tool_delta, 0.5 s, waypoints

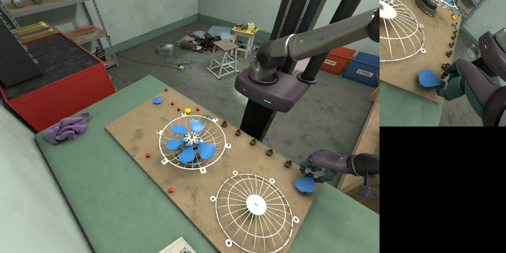R 405 583 265, 0 100 0, -67 0 74, 14, tips 15 26 124, 15 68 125, 6 43 74, -10 41 66, -22 39 59. Base. Camera 626, -2 76 65, 100 3 0

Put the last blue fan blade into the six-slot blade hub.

R500500499500500500492t500503500i501490500m500500499r500500500l500500500 B500500500
